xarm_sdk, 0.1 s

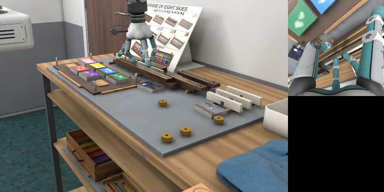R 620 125 77, 6 -2 -100, 100 -1 6, 42, tips 0 -29 146, 109 -35 133, 17 24 146, -17 23 147, -109 -36 132. Base. Camera -13 -855 369, 52 78 -36, 83 -55 0
arm.set_servo_cartesian([619.7, 124.7, 77.0, 176.5, 1.0, 89.5])
arm.set_gripper_position(224)
arm.move_thumb(0.0, -28.7, 146.4)
arm.move_index(108.9, -35.3, 132.8)
arm.move_middle(17.2, 23.8, 146.5)
arm.move_ring(-16.8, 22.8, 146.5)
arm.move_little(-109.4, -35.6, 132.3)
base.move(0.0, 0.0, 0.0)

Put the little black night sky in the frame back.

arm.set_servo_cartesian([622.9, 124.0, 73.0, 176.1, 1.0, 89.5])
arm.set_gripper_position(208)
arm.move_thumb(0.0, -27.7, 146.4)
arm.move_index(112.9, -36.3, 128.8)
arm.move_middle(16.2, 22.8, 146.5)
arm.move_ring(-15.8, 22.8, 146.5)
arm.move_little(-112.4, -36.6, 129.3)
